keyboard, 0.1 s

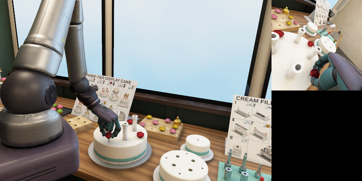R -98 407 748, 0 100 0, 99 0 -15, 22, tips 15 28 124, 23 65 125, 7 65 125, -10 42 56, -22 42 51. Base. Camera 1343, 1 28 96, 100 -4 0

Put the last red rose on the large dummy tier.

> f5 x14
